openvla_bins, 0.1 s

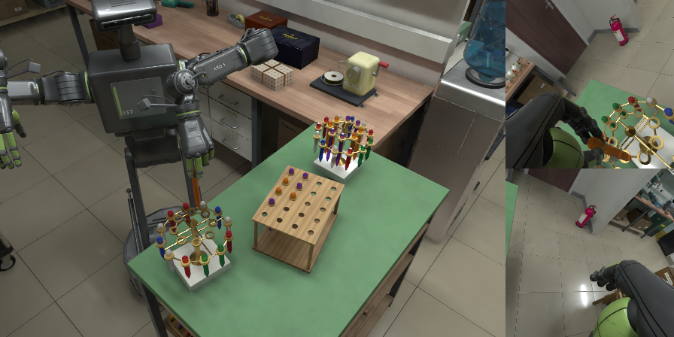R -596 -53 1013, 0 72 69, 25 67 -70, 96, tips 15 -12 123, 21 106 124, 4 106 125, -13 107 122, -28 104 102. L -156 5 1043, 0 73 68, -34 -64 69, 10, tips 15 -33 125, 24 -57 126, 6 -58 125, -10 -41 59, -22 -40 54. Base. Camera 1067, 0 -73 -68

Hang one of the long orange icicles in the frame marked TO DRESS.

128 128 128 128 128 128 255 128 128 128 128 128 128 128 128 128 128 128 128 128 128 128 123 128 129 128 128 126 0 128 128 128 128 128 128 128 128 128 128 128 128 128 128 128 128 128 128
